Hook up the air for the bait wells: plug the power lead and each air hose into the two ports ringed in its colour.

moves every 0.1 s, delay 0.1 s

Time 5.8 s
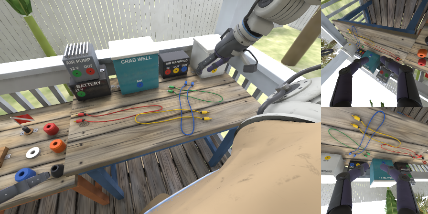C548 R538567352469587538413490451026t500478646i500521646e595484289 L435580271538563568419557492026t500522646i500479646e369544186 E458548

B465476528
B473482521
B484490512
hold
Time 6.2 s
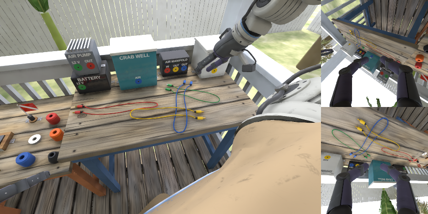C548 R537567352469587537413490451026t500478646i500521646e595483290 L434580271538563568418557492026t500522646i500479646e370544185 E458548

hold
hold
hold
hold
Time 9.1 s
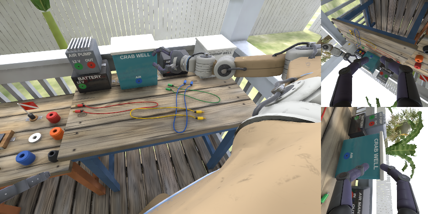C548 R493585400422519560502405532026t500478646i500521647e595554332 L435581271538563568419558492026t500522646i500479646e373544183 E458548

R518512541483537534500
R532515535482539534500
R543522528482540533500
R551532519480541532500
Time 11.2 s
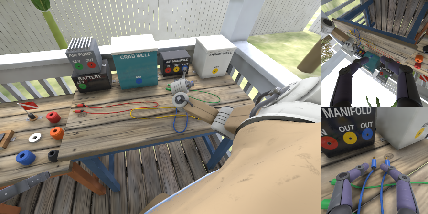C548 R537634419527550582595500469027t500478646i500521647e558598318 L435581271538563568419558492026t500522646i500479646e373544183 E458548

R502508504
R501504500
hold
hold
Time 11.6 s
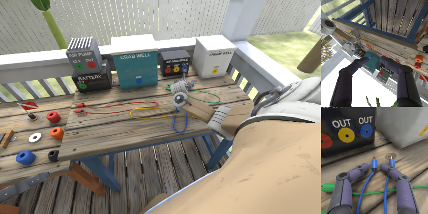C548 R538637422527549583595500469026t500478646i500521646e555598319 L435581271538563568419558492026t500522646i500479646e373544183 E458548

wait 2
R501500499t500504500i500495500
hold
Rt500504500i500495500
R502500499t500505500i500495500
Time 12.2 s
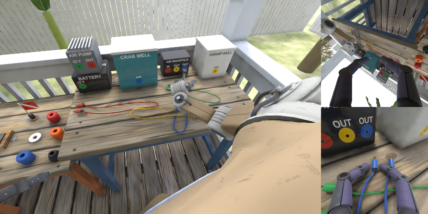C548 R538637422527550583595500469022t500480646i500519647e555598319 L435581271538563568419558492026t500522646i500479646e373544183 E458548

Rt500505500i500495500
Rt500505500i500495500
Rt500506500i500495500
R501500499499500500500t500506500i500494500
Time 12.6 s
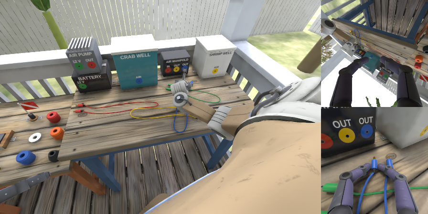C548 R538636422527550583595500469013t500484646i500514647e555598319 L435581271538563568419558492026t500522646i500479646e373544183 E458548

Rt500509496i500488495
Rt500523488i500468482
Rt500534479i500454466
Rt500536477i500452462
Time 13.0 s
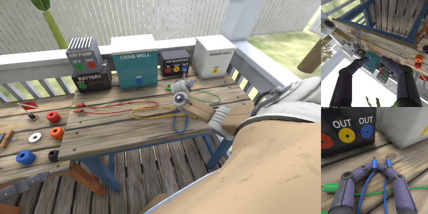C548 R538636422527550582595500469009t500487646i500512647e555598319 L435581271538563568419558492026t500522646i500479646e373544183 E458548

hold
Rt500534478
R501498498i500452463
R501491498500498500500
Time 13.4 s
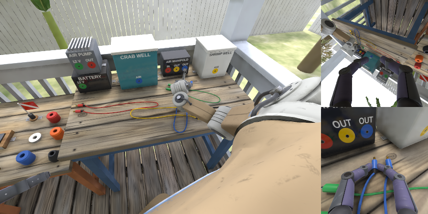C548 R538637422527550582595500469007t500488646i500512647e555598319 L435581271538563568419558492026t500522646i500479646e373544183 E458548

R499483498501497500500t500532480i500455467e511498502
R493477496501495500500t500526485i500461475
R485476492500493500500t500521490i500469483
R474482485500492500500t500517492i500474487
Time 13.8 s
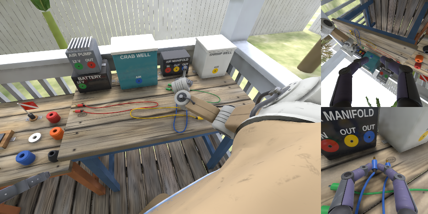C548 R536631421523550584596500473007t500488646i500512647e559598319 L435580271538563568419558492026t500522646i500479646e373544183 E458548

R463490479500492500500
R457495477500492500500e488501500
R456495477500492500500e486500501
R456496476500492500500e483501500
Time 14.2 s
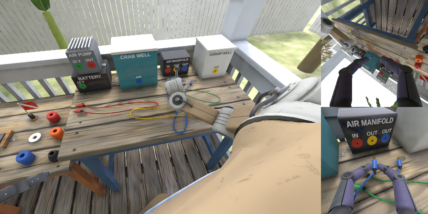C548 R521626414513550586599500485008t500487646i500512647e558598318 L435581271538563568419558492026t500522646i500479646e373544183 E458548

R457496476500492500500e481502499
R456496476500492500500e478502499
R456496477500492500500e477501498
R456496476500491500500e476501497
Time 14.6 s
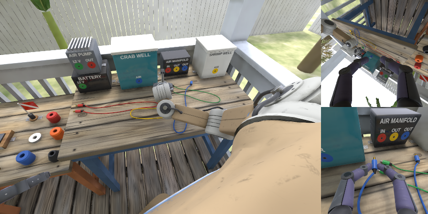C548 R502625404502550587600500497008t500487646i500512647e551599318 L435581271538563568419558492026t500522646i500479646e373544183 E458548

R458496477500492500500e476501495
R460497480500492500500e477500495
R464498488500492500500e482499496
R473500501500492500500
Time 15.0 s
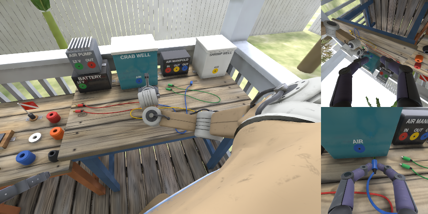C548 R483624395492550586600500510008t500488646i500512647e541599316 L435581271538563568419558492026t500522646i500479646e373544183 E458548

R484502513500492501500t500520491i500471485
R493503517499494501500t500523488i500466480
R498503514499496501500t500526486i500462476
Rt500529483i500458472
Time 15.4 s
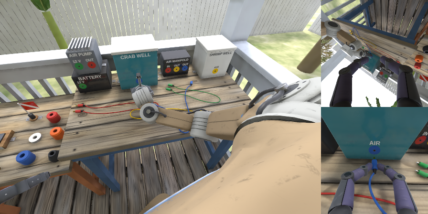C548 R473625398483550585598500520008t500488646i500512647e538599316 L435581271538563568419558492026t500522646i500479646e373544183 E458548

R501499501500499500500t500528484i500460473
Rt500522489i500467481
Rt500517492i500473486
hold
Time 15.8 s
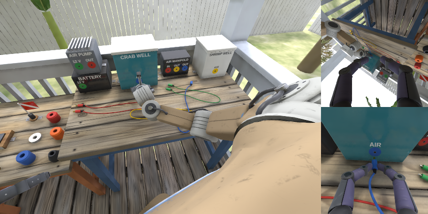C548 R473626400481551584598500522008t500488646i500512647e539599316 L435581271538563568419558492026t500522646i500479646e373544183 E458548

hold
R502498500
hold
R502498500
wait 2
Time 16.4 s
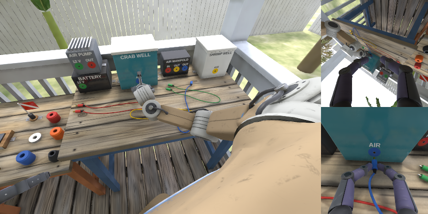C548 R473626401481551584598500522008t500488646i500512647e539599316 L435581271538563568419558492026t500522646i500479646e373544183 E458548

R500498500
R499498503501501500500
R498498506501502500500
R497499507500503500500
R497499508500503500500
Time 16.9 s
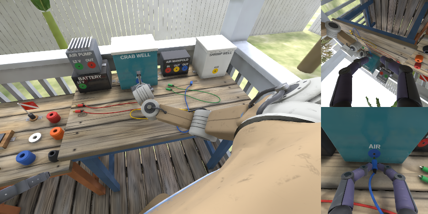C548 R473626402482550585598500521008t500488646i500512647e537598317 L435581271538563568419558492026t500522646i500479646e373544183 E458548

R498498509
R499499508
R499498509
R498497512t500519491i500470484
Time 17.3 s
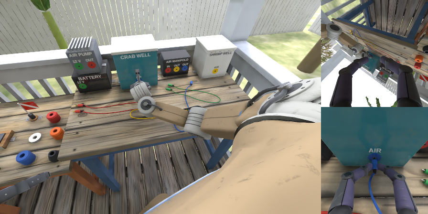C548 R472626406485550585598499518008t500488646i500512647e533597318 L435581271538563568419558492026t500522646i500479646e373544183 E458548

R497498514t500523488i500466480
R498497514t500525486i500462476
R499498512500500501500t500528484i500458472
R500503504t500525485i500458469
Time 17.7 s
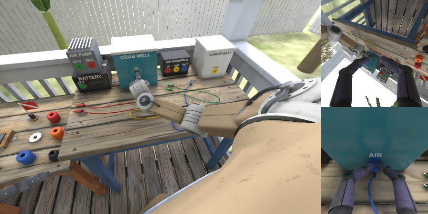C548 R470624411485550586598500518000t500494643i500510646e530594320 L435581271538563568419558492026t500522646i500479646e373544184 E458548

R502504497t500527482i500455464
R503505492e507504499
R503505491
hold
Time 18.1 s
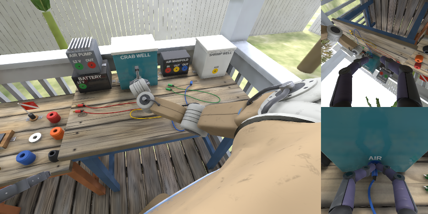C548 R470624410485549586598501517000t500494643i500510646e531595320 L435581271538563568419558492026t500522646i500479646e373544183 E458548

hold
hold
hold
R501502497500499500500t500531477i500452456
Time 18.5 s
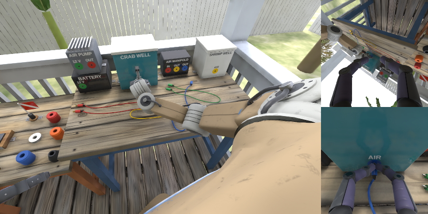C548 R471624409484549586598501517000t500494643i500508646e532595320 L435580271538563568419558492026t500522646i500479646e373544183 E458548

R500500499t500533474i500450451
R500499499500500500500t500524483i500459467
Rt500500499i500487492
Rt500483505i500510501
